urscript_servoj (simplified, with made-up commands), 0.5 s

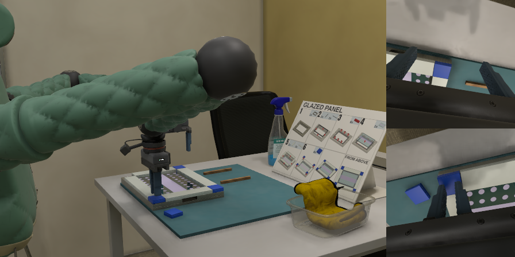R joints 110 29 -111 131 -85 70 91, 513 2 64, 0 0 -100, -13 99 0, 16. L joints 106 66 -107 117 94 -85 -32, 675 367 94, 0 0 -100, 99 13 0, 110. Torso joints 490. Camera 233 -1225 476, 31 94 -18, 95 -32 -3
right: servoj([1.9133, 0.5009, -1.9402, 2.2922, -1.4784, 1.2290, 1.5891])
right: rq_move(218)
left: servoj([1.8518, 1.1486, -1.8679, 2.0396, 1.6484, -1.4770, -0.5664])
left: rq_move(0)
set_torso([0.490])

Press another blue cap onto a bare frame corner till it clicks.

right: servoj([1.8966, 0.4916, -1.9656, 2.2877, -1.5099, 1.2096, 1.5972])
left: servoj([1.8514, 1.1479, -1.8680, 2.0383, 1.6489, -1.4770, -0.5670])
